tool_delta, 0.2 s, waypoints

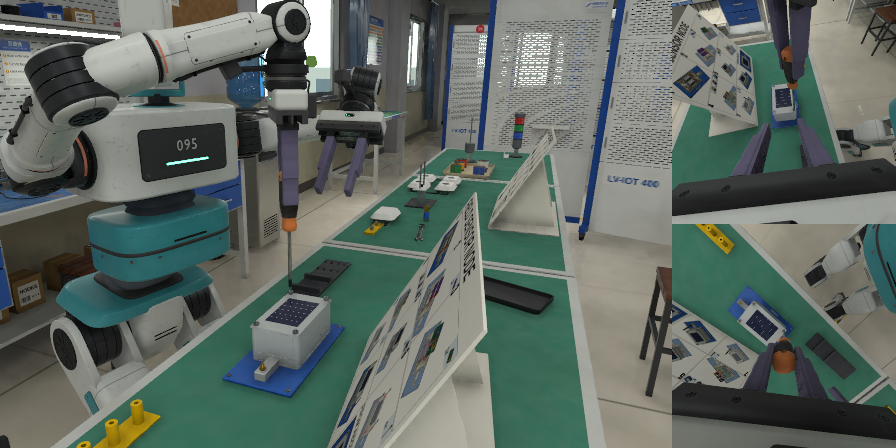R -76 186 776, 0 100 0, -22 0 98, 33. L -2 198 889, -24 71 -66, -94 0 34, 46. Base. Camera 427, 0 29 96, 100 -1 0

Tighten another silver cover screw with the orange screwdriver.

R500500509500500500468 L500500500
